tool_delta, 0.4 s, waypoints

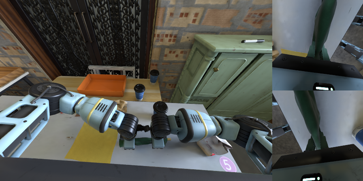R 99 561 159, 1 100 0, 1 0 100, 16. L -30 563 156, 1 100 -1, -1 -1 -100, 16. Base. Head 3 45. Camera 629, 0 71 71, 100 0 0

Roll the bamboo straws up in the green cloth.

R500521519500500500499 L500480518500500501498 B500500500
